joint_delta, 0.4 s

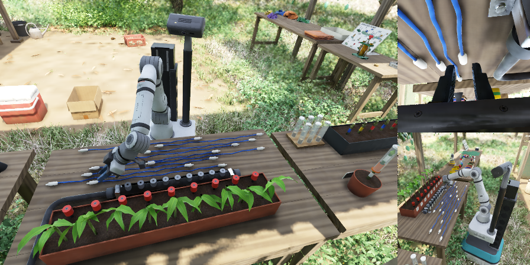R joints -1 18 101 -52 62 -76, 600 -147 46, 17 -69 -70, 97 23 1, 23. Torso joints 186. Base. Camera 1111 207 726, -77 3 -64, -2 100 6

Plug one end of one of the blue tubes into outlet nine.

R506502501498494499500 B500500500
